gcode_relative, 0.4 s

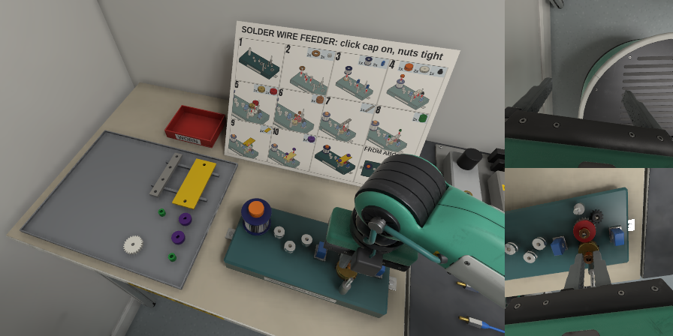R 456 -293 947, 0 0 -100, -10 -99 0, 15. L 185 246 433, 16 -1 -99, -20 -98 -2, 110. Camera 262 -185 1434, 58 16 -80, 22 -97 -3

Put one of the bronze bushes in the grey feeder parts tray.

T1 G91 G1 X7.2 Y48.4 Z49.7 A0.0 B0.0 C0.0 S0.0
